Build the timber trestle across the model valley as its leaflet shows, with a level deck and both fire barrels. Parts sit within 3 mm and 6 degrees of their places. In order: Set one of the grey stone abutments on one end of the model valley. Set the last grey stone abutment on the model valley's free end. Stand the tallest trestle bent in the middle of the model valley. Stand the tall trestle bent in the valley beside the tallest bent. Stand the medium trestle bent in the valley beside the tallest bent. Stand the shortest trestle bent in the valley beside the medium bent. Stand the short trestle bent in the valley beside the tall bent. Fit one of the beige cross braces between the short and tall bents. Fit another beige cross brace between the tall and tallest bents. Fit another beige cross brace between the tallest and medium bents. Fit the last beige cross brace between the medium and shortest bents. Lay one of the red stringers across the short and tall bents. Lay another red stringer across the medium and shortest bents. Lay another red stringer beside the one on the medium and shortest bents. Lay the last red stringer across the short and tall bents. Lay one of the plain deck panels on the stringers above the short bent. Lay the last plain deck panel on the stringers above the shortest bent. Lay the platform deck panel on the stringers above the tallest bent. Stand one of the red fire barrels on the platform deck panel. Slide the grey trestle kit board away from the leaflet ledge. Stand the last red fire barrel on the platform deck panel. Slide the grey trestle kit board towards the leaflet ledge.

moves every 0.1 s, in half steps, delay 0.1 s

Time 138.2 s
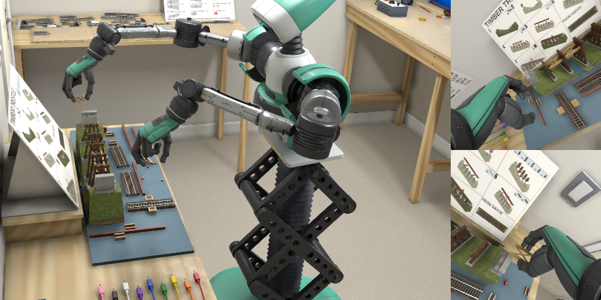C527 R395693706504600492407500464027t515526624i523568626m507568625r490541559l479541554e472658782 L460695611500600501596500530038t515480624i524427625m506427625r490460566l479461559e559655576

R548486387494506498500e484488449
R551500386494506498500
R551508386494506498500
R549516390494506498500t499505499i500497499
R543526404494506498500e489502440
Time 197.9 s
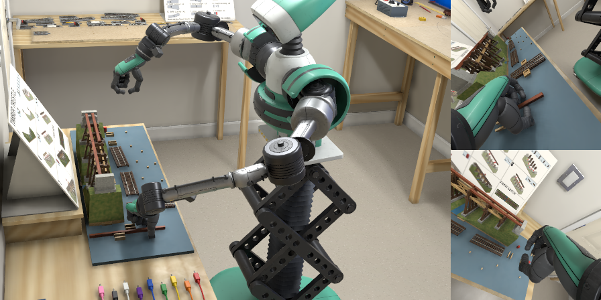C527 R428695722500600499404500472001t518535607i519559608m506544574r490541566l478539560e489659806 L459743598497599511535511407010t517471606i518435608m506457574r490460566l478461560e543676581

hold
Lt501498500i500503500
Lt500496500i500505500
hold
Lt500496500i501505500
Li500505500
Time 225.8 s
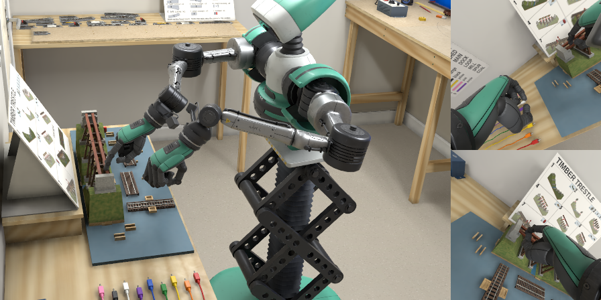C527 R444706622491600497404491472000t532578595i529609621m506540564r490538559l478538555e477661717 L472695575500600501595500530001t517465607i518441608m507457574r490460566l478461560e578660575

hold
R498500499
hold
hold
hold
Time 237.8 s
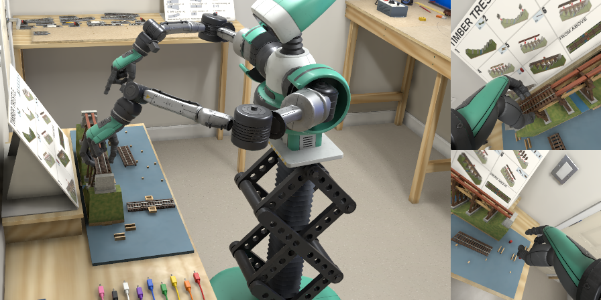C527 R425695734500600499404500472042t525526627i525607624m505560615r490538561l478538556e495661812 L423704624501600500595499530034t514480624i524431625m507430625r490458556l478458551e523659593

Rt491462496m501541510l501501504
Rt495483496m501520500
hold
hold
hold
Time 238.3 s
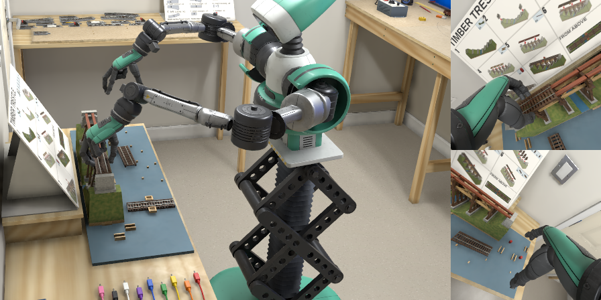C527 R425695734500600499404500472096t515488623i524603625m506606626r490540566l479539560e495661812 L423704624501600500595499530034t514480624i524431625m507430625r490458556l478458551e523659593

Lt501495500i500503500m500503499
Lt500499500i500501500m500501500
Lt500501500i500499500m500499500
Lt500501500i500498500m500498500
Lt500502500i500497500m500497500
Lt500503500i500497500m500497500
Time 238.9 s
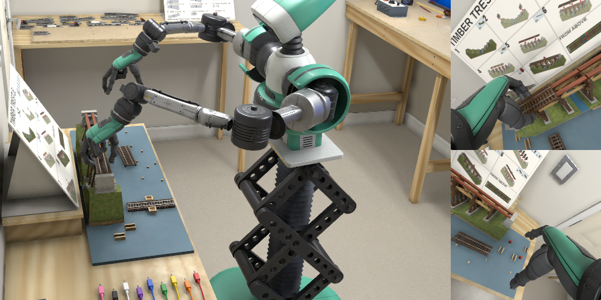C527 R425695734500600499404500472096t515488623i524603625m506606626r490540566l479539560e495661812 L423704624501600500595499530037t514481625i524429625m507429625r490458556l478458551e523659593

Lt500504500i500494500m500494500r500501502l500501502
Lt500502500r500501504l501502503
Lr500503505l501502506
Lt501500500r500501506
R502498494t500504501i500497500m500496499 L500496500l500500503
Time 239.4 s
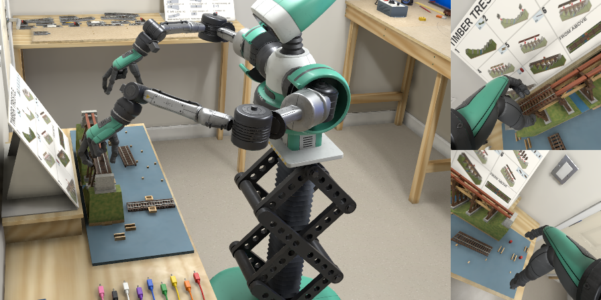C527 R425695734500600499404500472096t515488623i524603625m506606626r490540566l479539560e495661812 L423704624501600500595499530047t514485625i524423625m507423625r490460561l479460556e523659593

R503496482500498500500t500510501i500491500m500490499 L500488500r500499503l500500502
R507500462t500514501i500490500m500488500 L504478499r500500502l500500502e502486499
R512516437502498501500t500513501m500487501 L514468502r500500502e508482494
R517538415502498501500t500512500i500493499m500487500 L533462501e522482483
R521560396500496500500t500512500i500490500m500488500 L559456497e540480470
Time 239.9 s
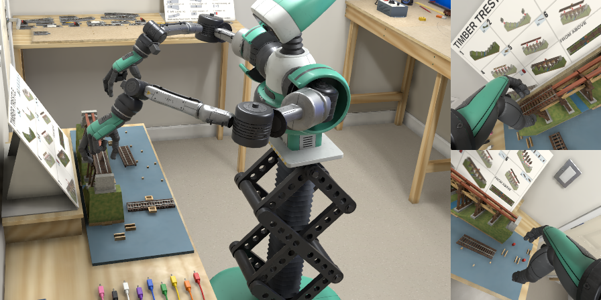C527 R426697724500600499404500471074t515503625i524592626m506592626r490540566l479539560e488662806 L425699625501600500595499530047t515485625i524423625m507422625r490460565l479460559e525656592

R522576392500496500500t500510500i500489500m500490500 L584458483
R520596404500496500500t500504500i500495500m500495500 L606468465l500501500
R516608425500496500500t500503500i500496500m500497500e465534448 L615480451502502501500
R510608451500496500500t500507499i500497499m500496499l500500499e479534465 L605490448
R506592473499496502500t500499500i500499500m500499500l500501500e490530478 L586500457500500500500
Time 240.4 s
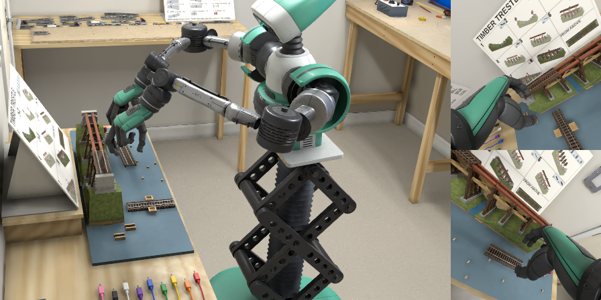C527 R431719701501600500405501468052t515513625i524581626m506580625r490540566l479539560e478669792 L448692617500600501595500530047t515485625i524423625m507422625r490460566l478461559e547655579

R503574490t500499500i500499500l500501500 L562510468
R500552500t500498500l500500501 L542514479
R499532502 L522516488
R498518501 L510510495
L503504497
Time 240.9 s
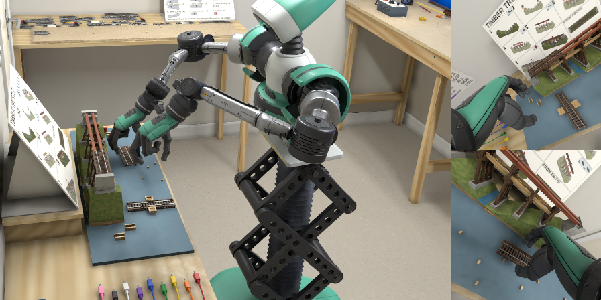C527 R431734699501600500406500466050t515514624i524579625m506579625r490540566l479539560e477674790 L460694611500600500595500530047t515485625i524423625m507422625r490460566l478461559e558657576

Rl500500499
L500500500
hold
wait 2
R502506501
R502512501
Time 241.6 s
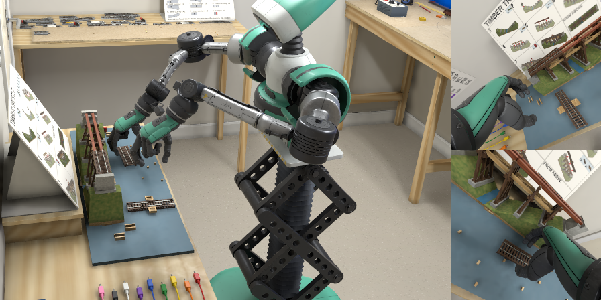C527 R431735699500600500406500466049t515515624i524579625m506579625r490540566l478539559e477674790 L461695611500600501595500530047t515485625i524423625m507422625r490460566l478461559e558657576

R502518501
R500518500498498499500
R500516500
R500512500
R502510501
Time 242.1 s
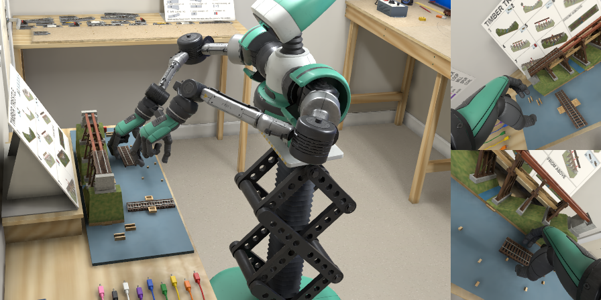C527 R431739699501600499406500466049t515515624i524579625m506579625r490540566l478539559e478676790 L461695611500600501595500530047t515485625i524423625m507422625r490460566l478461559e558657576

hold
R500502500
hold
R500502500t500506500i500494500m500495500
Rt500511500i500490500m500489500
Rt500504500i500498500m500498500
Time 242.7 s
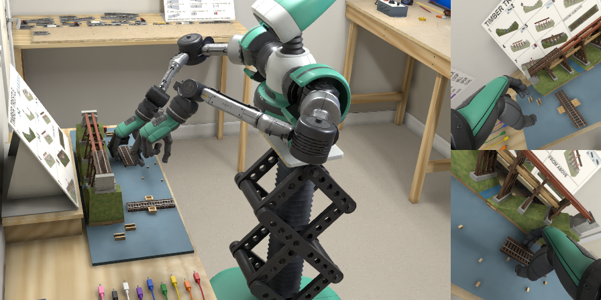C527 R431740699500600499406500466046t515516624i524576625m506578625r490540566l478539559e478676790 L461695611500600501595500530047t515485625i524423625m507422625r490460566l478461559e558657576

Rt500509499i500497499m500496499r500500498l501500498
Rt501510498i500497499m500497499r500500497
Rl501501497
Rr500500497
Rt500507499r500500497l501500498
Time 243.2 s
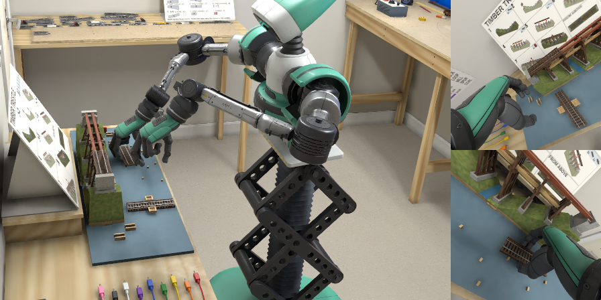C527 R431740699501600499406500466034t515522624i524572625m506572625r491540563l479540557e478676790 L461695611500600501595500530047t515485625i524423625m507422625r490460566l478461559e558657576

Rl500500498
Ri499496500r500500497l500500498
R500496500l500500498
R500486500t500508499m500497499r500501497l500501498
R500472500499502502500
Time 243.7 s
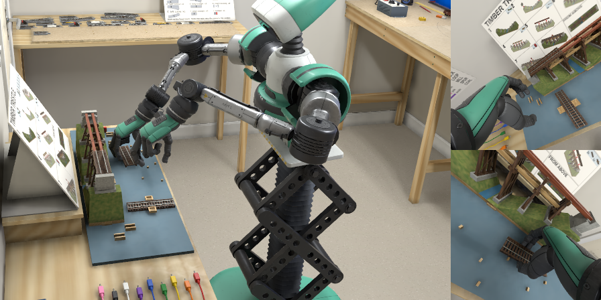C527 R431739699501600499406500466034t515522624i523572625m506572625r491540559l479540554e478676790 L461695611500600501595500530047t515485625i524423625m507422625r490460566l478461559e558657576

R500458500
R498440499499502504500t501508499m500496499r499501499l500501498e498474506
R496420499498502506500
R493404496498502506500
R486394492498502506500r500501499
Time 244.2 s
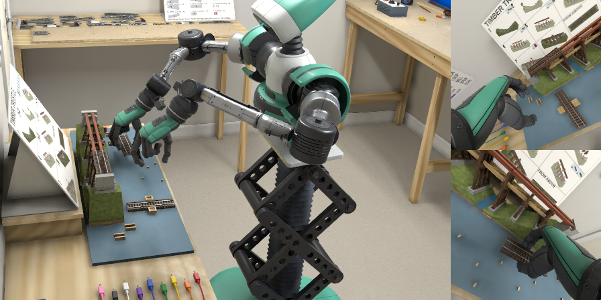C527 R431725699497600498406497467034t515523624i523572625m507572625r490541557l478541551e477670791 L461695611500600501595500530047t515485625i524423625m507422625r490460566l478461559e558658576

R477392487498504506500
R464398481498504508500e485462475
R444418471498504508500e480466463
R427438464498504508500
R422464460498502506500
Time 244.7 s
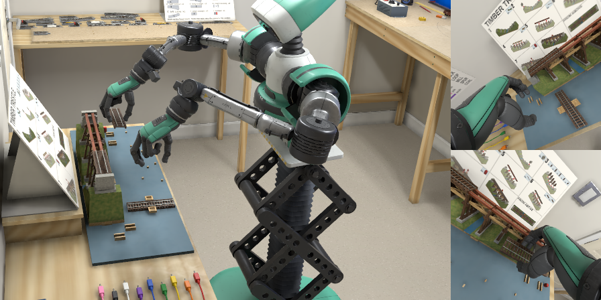C527 R421701694491600496405491470034t515523624i523572625m507572625r490542556l478542551e473662784 L461694611500600500595500530047t515485625i524423625m507422625r490460566l478461559e558657576

R429484464498502506500
R449504474498502506500
R471518485
R487522494
R496516499
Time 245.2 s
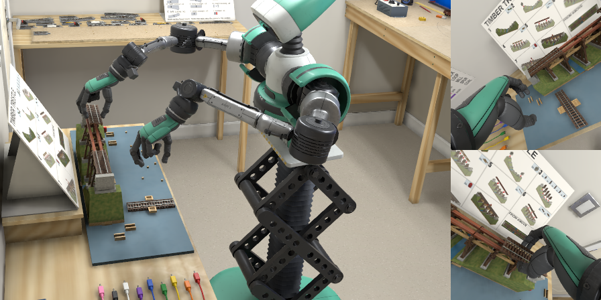C527 R408700687488599495405487472034t515523624i523572625m507572625r490542556l478542551e470663776 L461695611500600500595500530047t515485625i524423625m507422625r490460566l478461559e558657576

hold
hold
hold
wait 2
R500504500498500499500
R499510502496502499500
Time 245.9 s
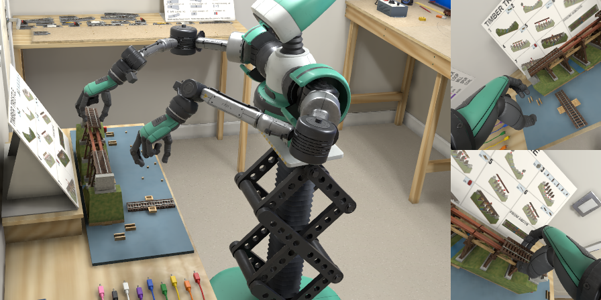C527 R407701687488599495405487472034t515523624i523572625m507572625r490542556l478542551e470664776 L461695611500600501595500530047t515485625i524423625m507422625r490460566l478461559e558657576

R499512502
R498510499
R496506499
R494502500
R493502502502500492500
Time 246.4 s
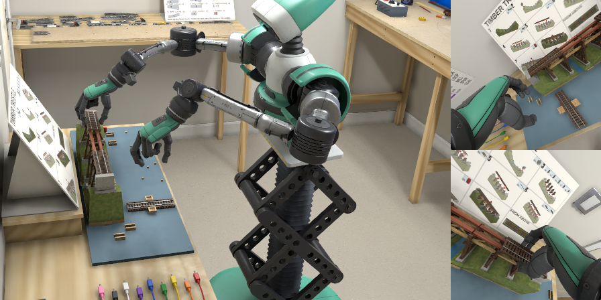C527 R407704687488599494405487473034t515523624i523572625m507572625r490542556l478542551e470665776 L461695611500600501595500530047t515485625i524423625m507422625r490460566l478461559e558657576

R493502502505500485500
R494502500506500481500e494488479
R496502499505500483500
R498502499503500488500
R500502500
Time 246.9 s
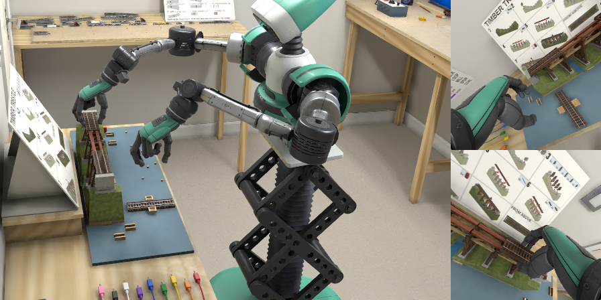C527 R406705687501600497404500473034t515523624i523572625m507572625r490542556l478542551e469663771 L461695611500600501595500530047t515485625i524423625m507422625r490460566l478461559e558658576

hold
hold
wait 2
Lt500503500i499495501m499504498
Lt500511501i497486502m498520488
Lt500521500i495479500m499528472
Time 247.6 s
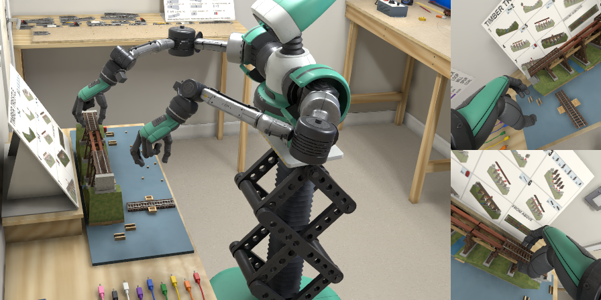C527 R406705687502600497404501473034t515523624i523572625m507572625r490542556l478542551e469663771 L461695611500600501595500530048t515486625i524420626m506425624r490460566l478461559e558658576

Lt500524498i494478497m500528458
Li494485497m502515463
Lt500509498
Lm500501492
Lm500500497
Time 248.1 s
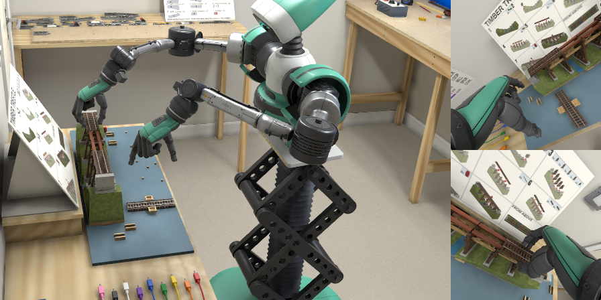C527 R406705687502600497404501473034t515523624i523572625m507572625r490542556l478542551e469663771 L461695611500600501595500530071t515512623i516394624m506456576r490460566l478461559e558658576

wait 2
Rt500505499i500497499m499498500r500501500
Rt500501500i500499500m500499500r500501500
Rt500499500i500501500m500501500r500499500
Rt500498500i500502500m501502500r500499500
Rt500498500i500502500m500502500
Rt500497500i500503500m500503500
Rt500495500i500504500m500504500r500499502l500499501
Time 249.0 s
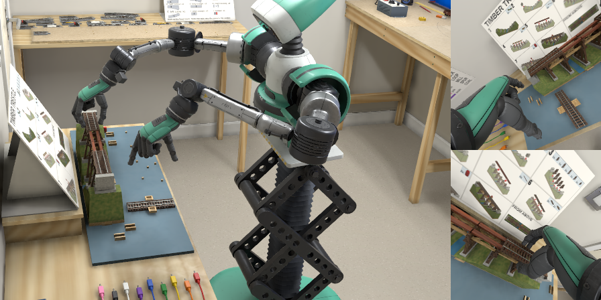C527 R406705687502600498404501473039t515520624i523574625m507575625r490542556l478542551e469663771 L461695611500600501595500530072t515512623i516394624m506456574r490460566l478461559e558658576

Rm500503500r500498503l500498505
Rr500499506l500499504
Rl500499503
R500496500r500500503l500500502 L499498502500504500500t500495501i499505501
R500490500r500500502 L498496506500510500500
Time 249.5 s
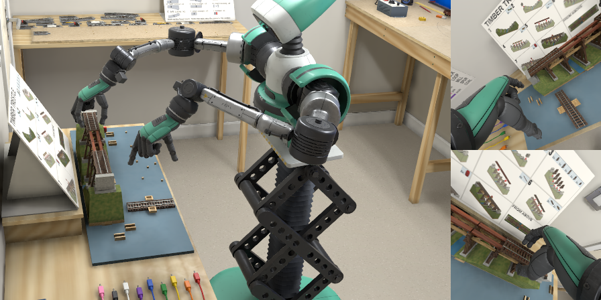C527 R406705687502600498404501473047t515516624i524578625m507578625r490540562l478540555e469663771 L461695611500600501596500529071t515511623i515395624m506456574r490460566l478461559e558658576

R504480501r500500502l501500502 L499496512500518500500
R513468506r500500502 L498508522500530500500
R526458516r500500502l500500502 L497522532500542500500
R547454537r500500502l500500502 L495536538502554501500
R560458564502500501500 L494544542502562501500
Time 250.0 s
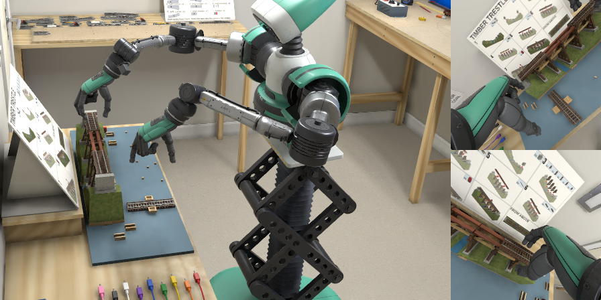C527 R411697691501600497404501472047t515516624i524578625m507578625r490540565l478540558e470661776 L459698617500600500600500500064t515507624i515399625m506456574r490460566l478461559e558659576

R566466593e542486598 L494550540502566501500e491510502
R563478611502498501500 L494552536499566502500
R555492610 L495554530499564502500
R545502595 L497560524502564501500
R532508568 L497562518502564501500
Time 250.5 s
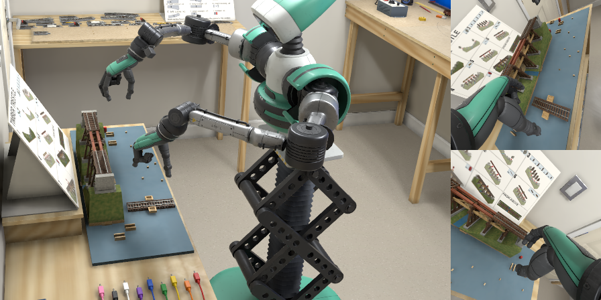C527 R425692715499600498404499472047t515516624i524578625m507578625r490540566l479540559e483660800 L458712626500600500584500446065t515507624i515399625m506456574r490460566l478461559e553663577

R522512546 L497562512502566501500
R512514524 L498564508500566500500
R505514512502500499500 L498562506500564500500
L498554506499556502500
L499546504499546502500e466518517
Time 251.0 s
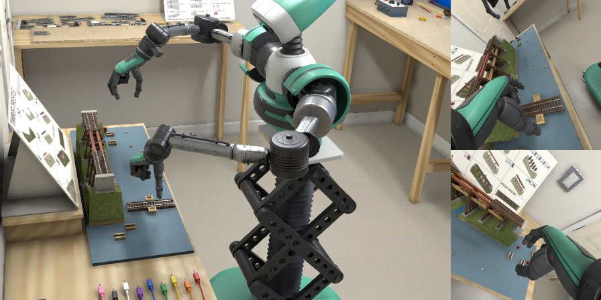C527 R428695722500600499404500472047t515516624i524578625m507578625r490540566l479540559e488661806 L457727628500600500544500410065t515507624i515399625m506456574r490460566l478461559e544671581

L502536501500534500500
L502526501500522500500
L502520501500510500500
L500512500
L501506498
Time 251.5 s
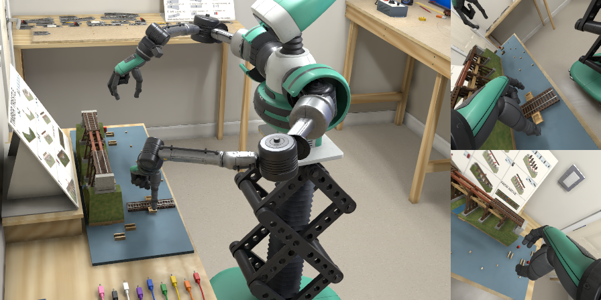C527 R428695722500600499404500472047t515516624i524578625m507578625r490540566l479540559e488661806 L457734628500600500527500404065t515507624i515399625m506456574r490460566l478461559e540674583

hold
L500500500
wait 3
L500506500
L500512500
L500518500
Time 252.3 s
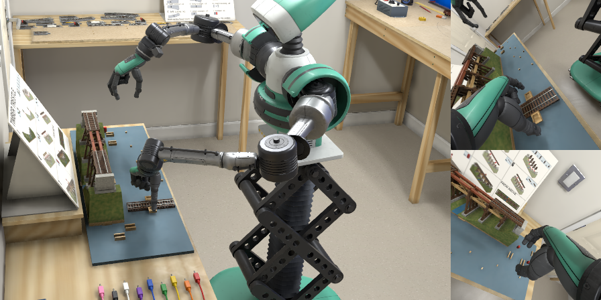C527 R428695722500600499404500472047t515516624i524578625m507578625r490540566l479540559e488661806 L457735628500600500528500404065t515507624i515399625m506456574r490460566l478461559e540674583

L500518500
L502516501
L502512501
L500508500
L500506500
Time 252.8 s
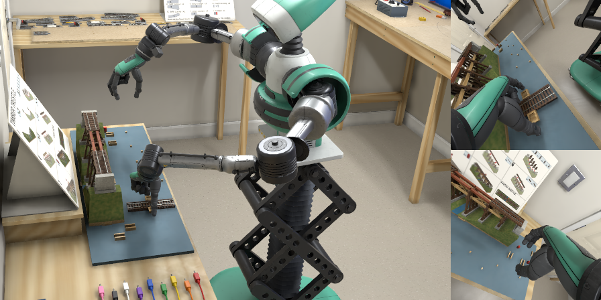C527 R428695722500600499404500472047t515516624i524578625m507578625r490540566l479540559e488661806 L457739628500600500528500404065t515507624i515399625m506456574r490460566l478461559e539676583

hold
hold
Lt500495501i500505501
Lt500493501i500507501
Lt500494500
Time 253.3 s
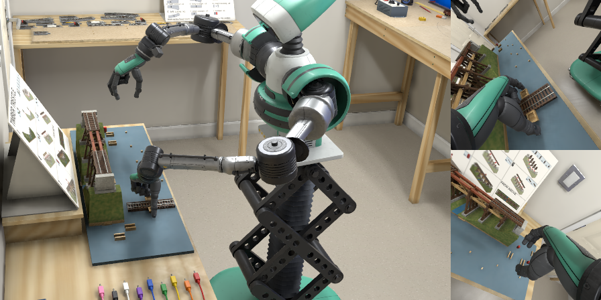C527 R428695722500600499404500472047t515516624i524578625m507578625r490540566l479540559e488661806 L457740628500600500528500404059t515504625i515403625m506456574r490460566l478461559e539676584

L500500500t500496500i500505500
Lt500497500i500504500
Lt500496501
Lt500484501i501515501m500500497r500500498l501499498
Lt501473499i502526500r500500497
Lt501469498i502530499m500500497l501499497
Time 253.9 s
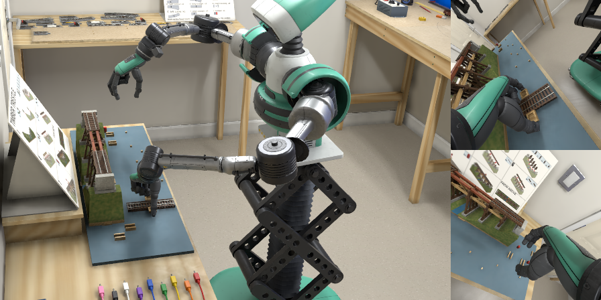C527 R428695722500600499404500472047t515516624i524578625m507578625r490540566l479540559e488661806 L457740628500600500528500404053t515500625i515407625m506456573r490460565l479461558e539676584

Lt501469498i502531498m500500497r500500497
Lm500500497r500500497l500500498
Lm500500497l500500498
Lt502470498m500500497r500500497l500500498
hold
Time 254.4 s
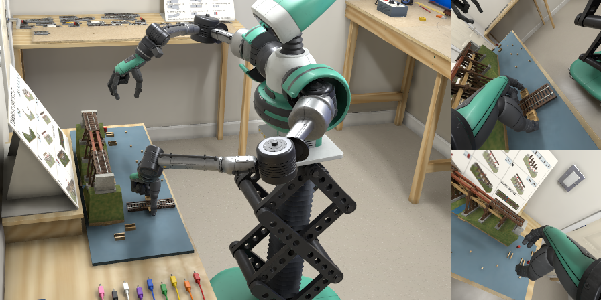C527 R428695722500600499404500472047t515516624i524578625m507578625r490540566l479540559e488661806 L457740628500600500528500404051t515498625i515408625m506456567r490460560l479460554e539676584

L500496500m500500497r500499497l500499498
L500490500
L500478500500496500500m500500497l500499498
L500468500500490500500r499499498
L499454502502478501500
L497440503502468501500m500499499l500499499e524470484
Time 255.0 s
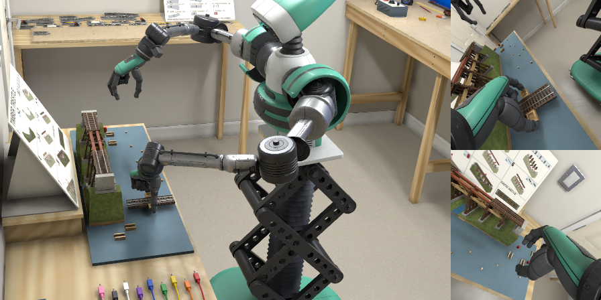C527 R428695722500600499404500472047t515516624i524578625m507578625r490540566l479540559e488661806 L457735628500600500532500405051t515498625i515408625m506456564r490458557l478459552e541674582

L493426504504458501500e530462482
L487416509503450503500
L481410515503446503500
L473412521505444504500
L463418527505444504500
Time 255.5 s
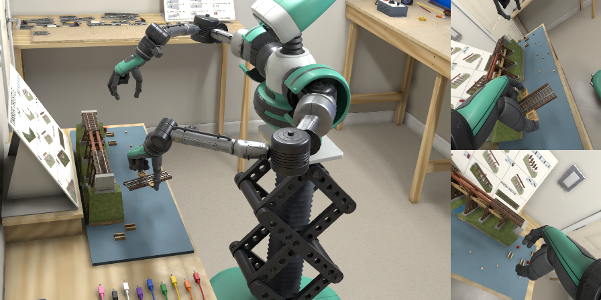C527 R428695722500600499404500472047t515516624i524578625m507578625r490540566l479540559e488661806 L454715630498600503567503426052t515498625i515408625m506455563r490458556l478458551e547665579

L452428534503444503500
L441440543503444505500
L433454549503442505500e441468529
L428468552503442505500e430468540
L425478555500444506500e423472550
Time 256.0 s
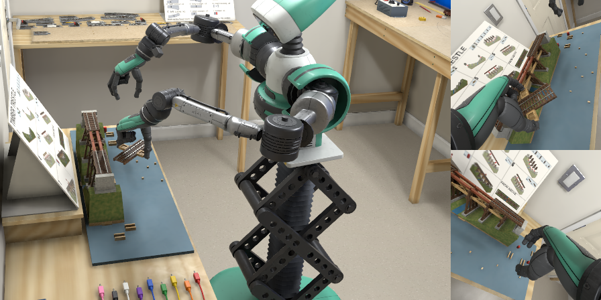C527 R428695722500600499404500472047t515516624i524578625m507578625r490540566l479540559e488661806 L440700640493600504594508466052t515498625i515408625m506455563r490458556l478458551e535657585

L425486557500444506500e414478564
L423492556498442506500e413484574
L426494551498446506500e417486582
L436500546499452504500e427490583
L452506536499462504500
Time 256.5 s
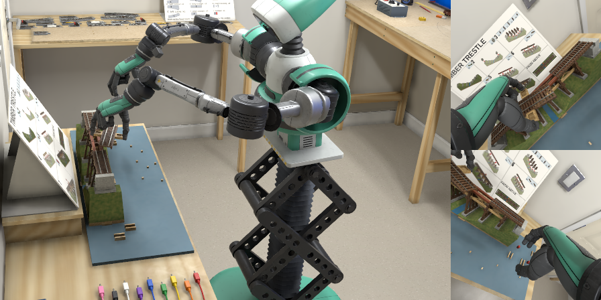C527 R428695722500600499404500472047t515516624i524578625m507578625r490540566l479540559e488661806 L421697653488599499598512513052t515498625i515408625m506455563r490458556l478458551e515653603

L470516524499474504500
L484520512499484502500
L493518502
L498512499
hold
